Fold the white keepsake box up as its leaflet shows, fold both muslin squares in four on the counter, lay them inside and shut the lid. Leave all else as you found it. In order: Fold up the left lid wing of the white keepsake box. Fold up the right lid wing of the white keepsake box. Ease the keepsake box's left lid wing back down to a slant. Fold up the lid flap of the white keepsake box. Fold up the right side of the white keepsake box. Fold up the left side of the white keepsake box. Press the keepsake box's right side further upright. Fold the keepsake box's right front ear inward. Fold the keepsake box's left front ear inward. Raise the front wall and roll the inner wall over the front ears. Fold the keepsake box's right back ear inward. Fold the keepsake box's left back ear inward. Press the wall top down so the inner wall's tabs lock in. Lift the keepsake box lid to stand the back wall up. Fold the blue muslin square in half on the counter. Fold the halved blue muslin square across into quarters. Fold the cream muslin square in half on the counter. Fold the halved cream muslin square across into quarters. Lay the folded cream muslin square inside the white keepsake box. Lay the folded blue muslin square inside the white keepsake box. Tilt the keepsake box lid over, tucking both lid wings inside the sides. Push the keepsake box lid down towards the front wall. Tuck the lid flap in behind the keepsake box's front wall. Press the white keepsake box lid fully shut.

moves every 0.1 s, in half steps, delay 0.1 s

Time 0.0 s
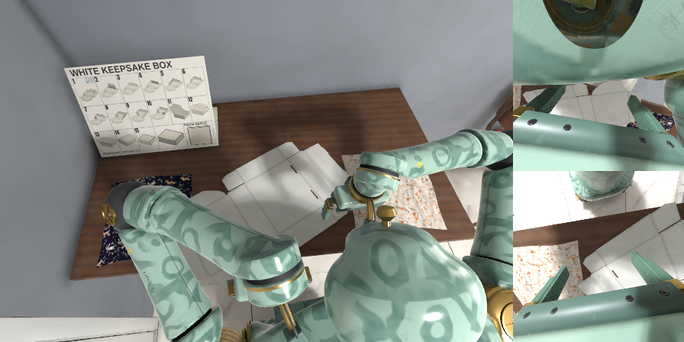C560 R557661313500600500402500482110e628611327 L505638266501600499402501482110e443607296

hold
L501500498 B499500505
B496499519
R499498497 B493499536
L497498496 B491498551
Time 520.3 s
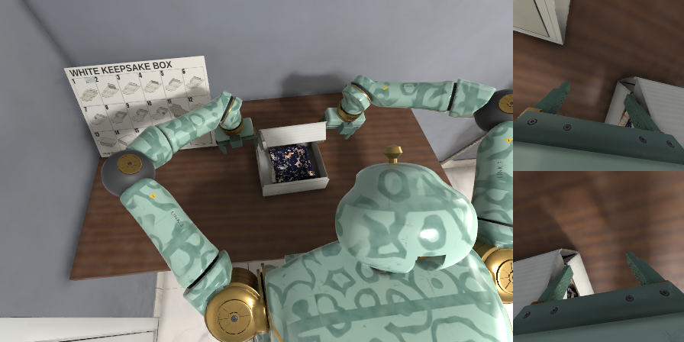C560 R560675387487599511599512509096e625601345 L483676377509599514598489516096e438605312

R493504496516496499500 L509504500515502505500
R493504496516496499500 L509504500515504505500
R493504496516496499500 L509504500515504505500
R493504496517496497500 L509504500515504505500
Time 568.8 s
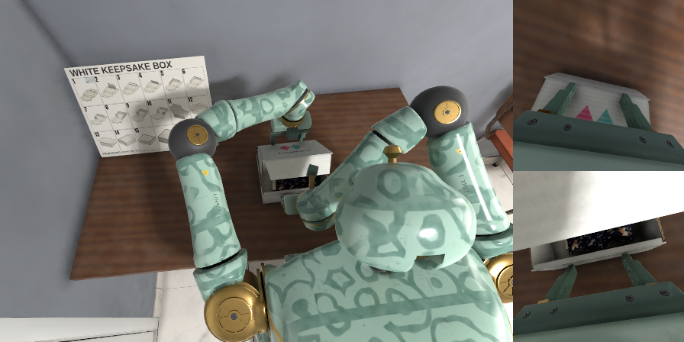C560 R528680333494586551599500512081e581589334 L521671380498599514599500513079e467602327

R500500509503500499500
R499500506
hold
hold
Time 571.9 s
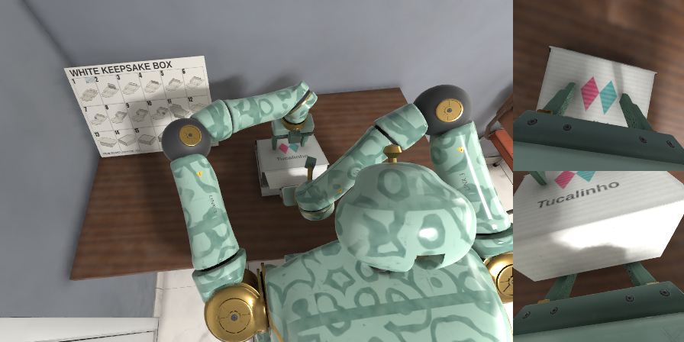C560 R528679339494585552599499513081e583590335 L522667373499599510599500513080e465599325

R500488491 L501500498497500501500
R501480485498500499500
R503474481496500500500 L500500500496502500500
R502472479 L500500500496502500500
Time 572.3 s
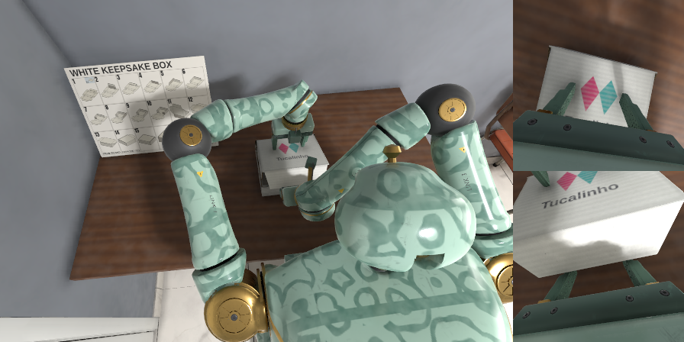C560 R528677338494585552599499513081e584588335 L522667373499600509599500514079e466599326

R503472481
R501470485498500499500 L501498498497500501500
R501468489 L501498498496500500500
R500470500
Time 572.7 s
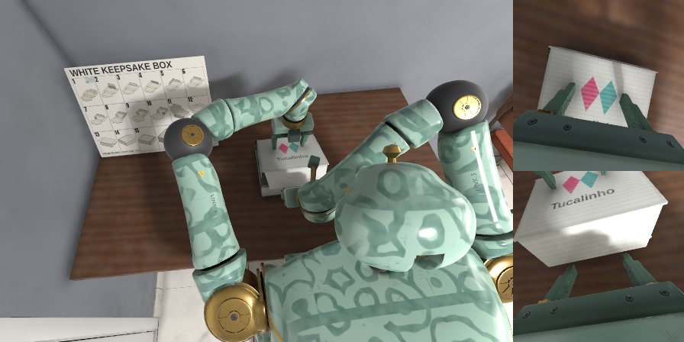C560 R528671334494586550599500513081e586585333 L522668373499600506599500513079e466599326

R499472506 L500498500497500501500
R497478514502500501500 L500498500497500501500
R499484520504500500500 L501498498496500498500
R498490521504500500500
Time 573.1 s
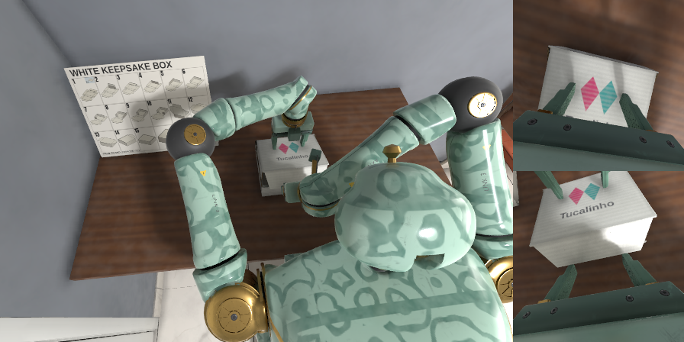C560 R528665335494586550599500513081e589583332 L522667373499600503599501513079e467600326

R497496519 L498498499497500501500
R497500514502500501500 L500498500497500501500
R499504511
R498504508 L501500498
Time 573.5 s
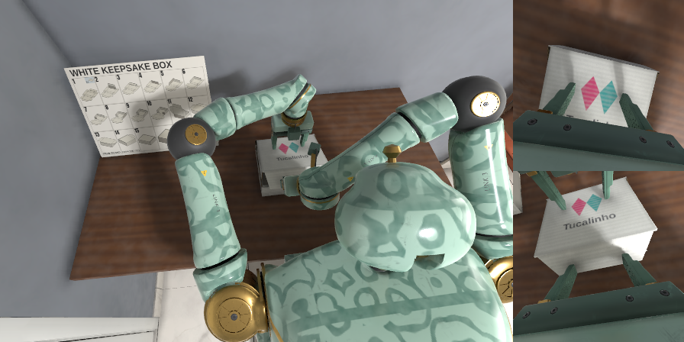C560 R527664340494585552599499513081e590582332 L522667373499600501599501513079e468600327

R498502508
R500500509
R500502509
R499500511
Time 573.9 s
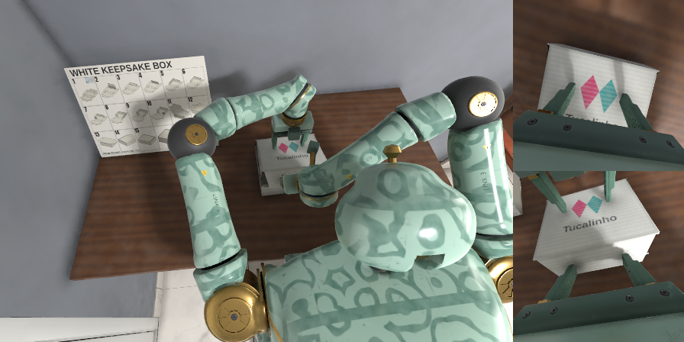C560 R527665341494585552599500513081e590583333 L523667373499600501599500513080e468600327

R497500510
R498500508
R498500508
R500498509
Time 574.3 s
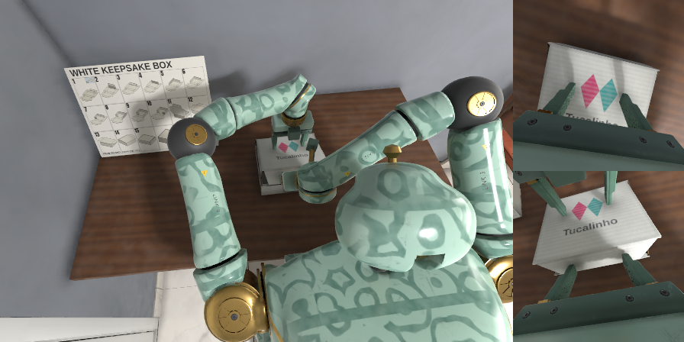C560 R527665343494585552599499513081e590584333 L522667373499600501599500513079e467600327

R500498509
R499500506
hold
hold
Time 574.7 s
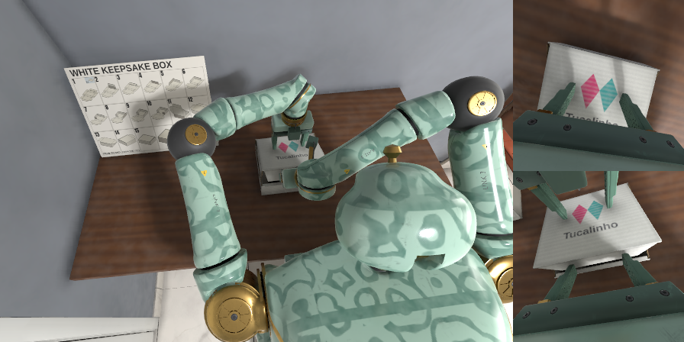C560 R527665345494585552599500513081e591584334 L522667373500600501599500513079e467600327

hold
R500502500
R500504500 L499502497
R500506500 L499504497
R501508498498500499500
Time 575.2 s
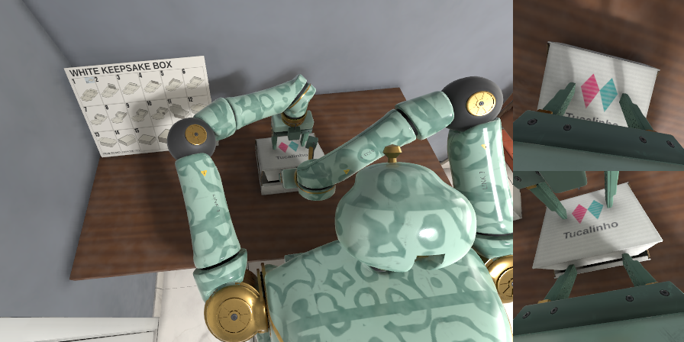C560 R527666345494585552599500513081e591584334 L522667373500600501599500513080e467600327

R501508498 L499506497
R500508500
R498508499498500499500 L499506497
R499508497496500500500
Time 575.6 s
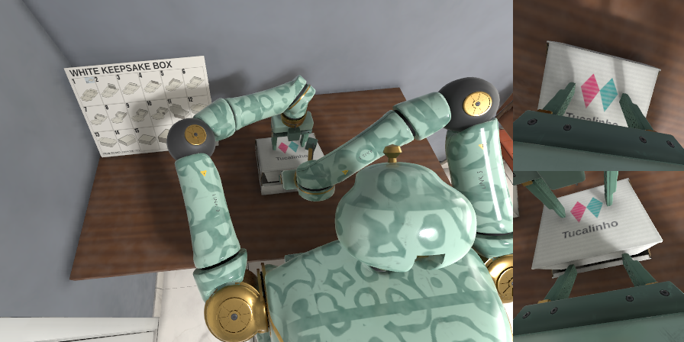C560 R527667345494586551599499513081e590585335 L522668373500600501599500513080e467601327

R502508496 L500506496
R502508496496500500500 L500506496
R499508497 L499506497
R499506497496500500500 L501506498
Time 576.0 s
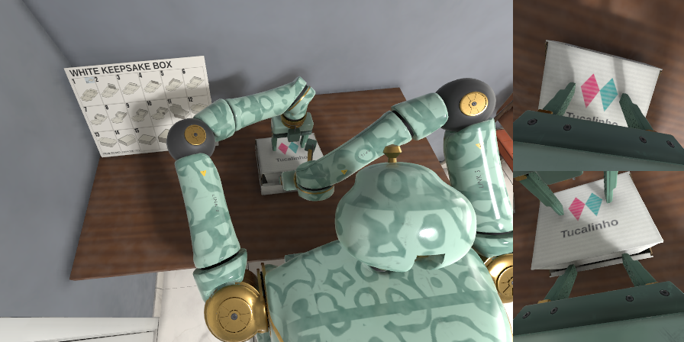C560 R527669344494587549599499512081e590587336 L522669372500600501599500513080e467601327

R501508498496500500500 L499506497
R501508498496500500500 L499506497
R501506498496500498500
hold
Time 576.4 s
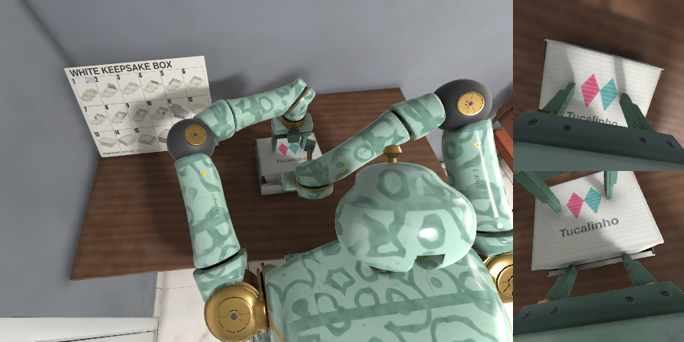C560 R527671344494589546599500512081e590588337 L522670372500600501599500513079e467601327

hold
hold
R501498498 L501502498
R500496496502500501500 L501504498
R501494494 L499508497
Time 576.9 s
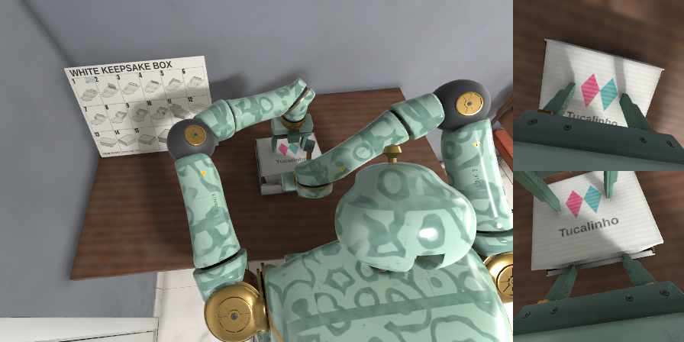C560 R527671343495589545599499512081e590588337 L523670372500600501599500513079e467601327

R501490494502500501500 L499510497
R501488494504500500500 L501508498
R500488496 L500508500
R500490500 L501508498499500502500
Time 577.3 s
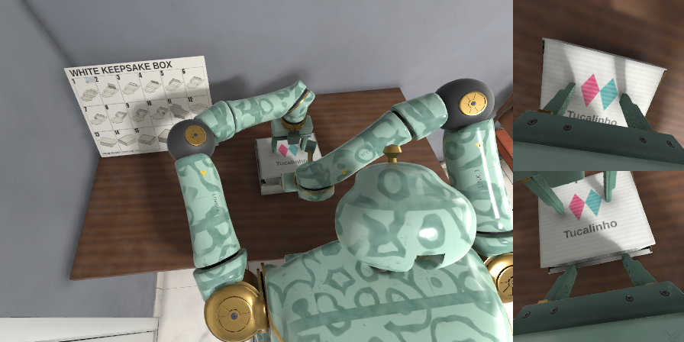C560 R527669342495588547599499512081e590587336 L523671372500600501599500513079e467602327

R499492506502500501500 L501510498
R499494511 L501508498
R499496511502500501500 L498508499498500499500
R499498511 L498508499
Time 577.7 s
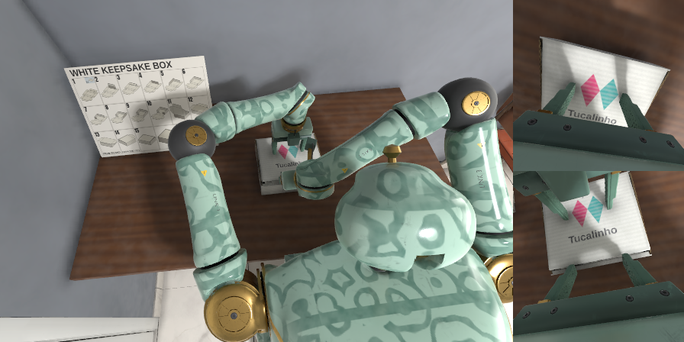C560 R527668344494587548599500512081e591586336 L523673372500600500599500513079e467603328

R499498511503500499500
R499500511 L500504500
R497502510
R497504510
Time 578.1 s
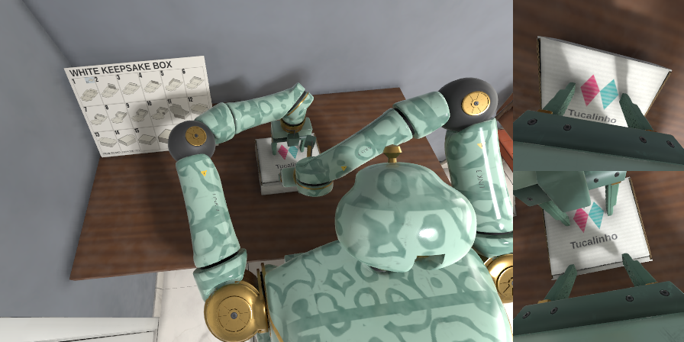C560 R527668346495587549599499512081e591586336 L523674371500600500599500513079e466604328

R500506509
R501506507
R499506506502500501500
R498506504
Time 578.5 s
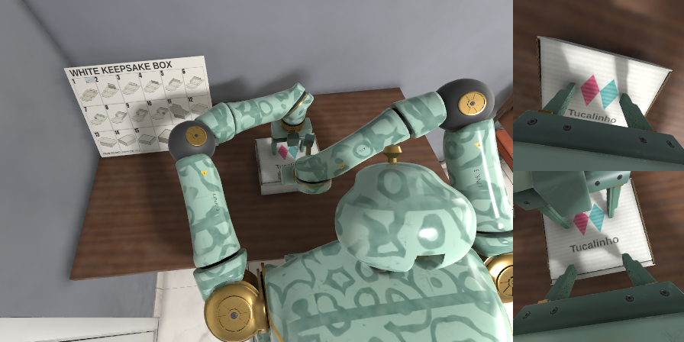C560 R526669348495587549599499512081e591587336 L523674371500600499599500513079e467604328

R499506502
R500506500e499496497
R501506498
R501506498
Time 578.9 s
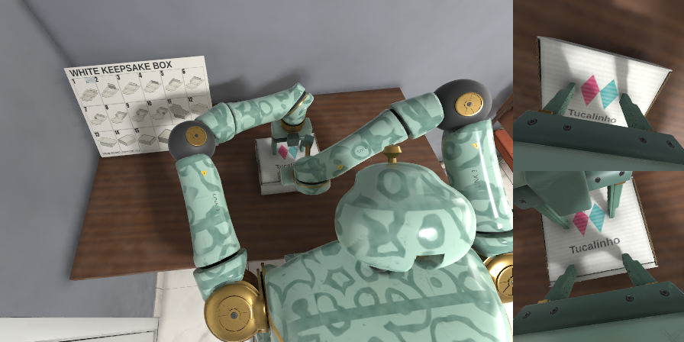C560 R526671349494587550599499513081e590588337 L523674371500600499599500513079e467604328

R501504498
R501506498
R500506500
R500506500
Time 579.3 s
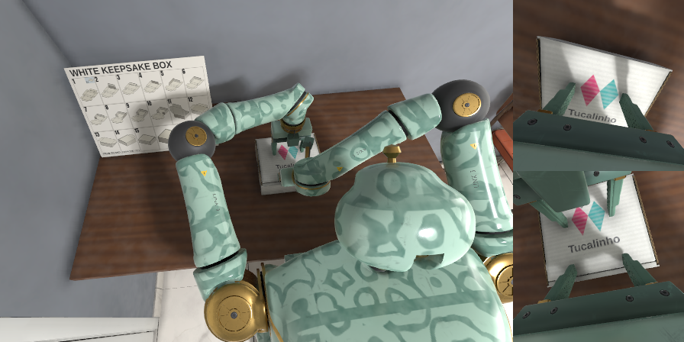C560 R526672348494587550599499512081e590588337 L523674371500600499599500513079e467604328

hold
hold
hold
hold
hold
hold
hold
L501500498
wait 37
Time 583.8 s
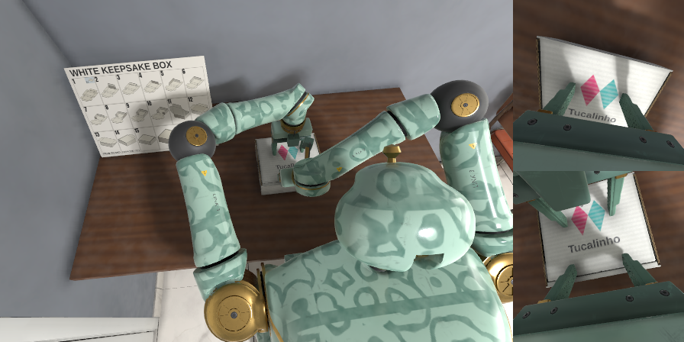C560 R526673349494587550599499512081e589588337 L523674372500600500599500513079e467604328

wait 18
R501494498 L498494499500500500503
R503488499500500500504 L498490499500500500506
R503482499498500499500 L496482498
R505478498497500501500 L496476498502500501500
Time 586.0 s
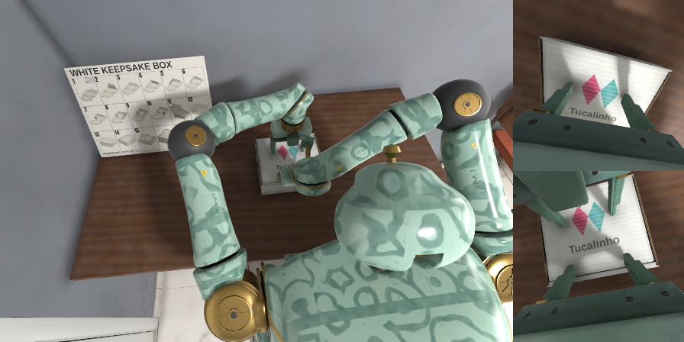C560 R526671349494587550599499513085e590588337 L522673371500600500599500513085e466603328

R508474497496500500500 L495474497
R510474498496500500504 L493474496502500501504
R512476499494500499500 L491476496
R512478499494500499503 L490476497502500501500
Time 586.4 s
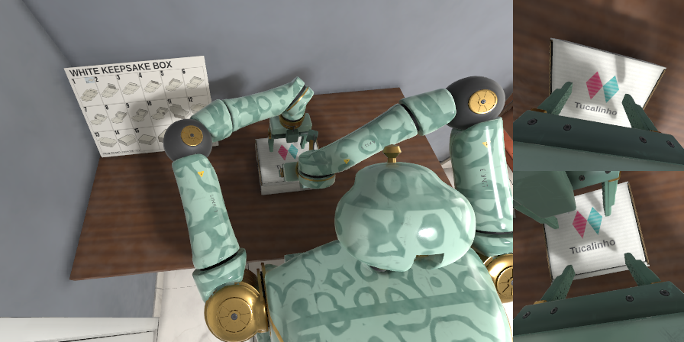C560 R528666348494588547599500513089e594586336 L521668371500600501599500513089e466600326

R512478499496500500500 L490476497
R512478499496500498500 L491476496502500501505
R512476499495500497500 L491476496
R512476499494500499503 L490476497503500499500
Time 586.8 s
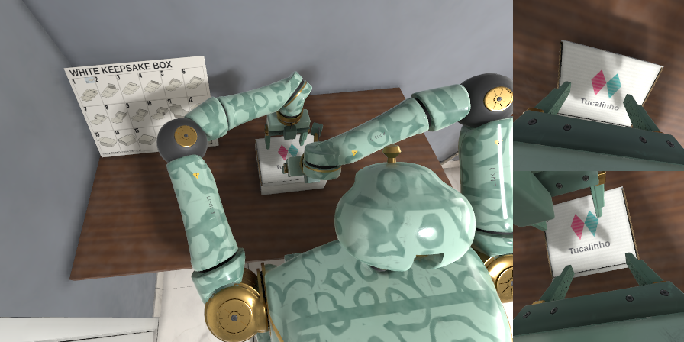C560 R531662348495590543599499513092e598584336 L519663370499600502599501513094e464598324

R510482498496500500500 L492480498
R507488499 L494484499
R504492500498500499500
hold
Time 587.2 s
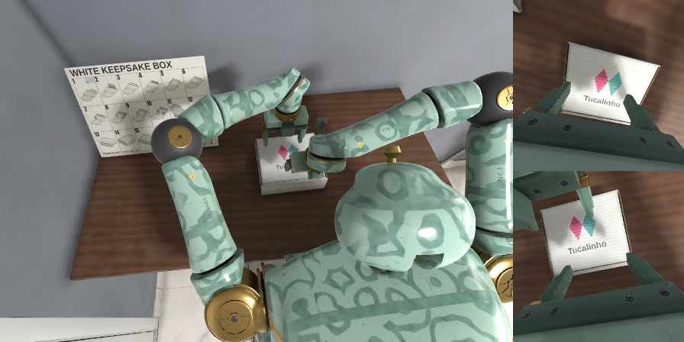C560 R532658348495591541599500513095e602583335 L517659370500600503599500513094e462596322

L501500498
hold
hold
hold
R511494501498500499500 L491494496
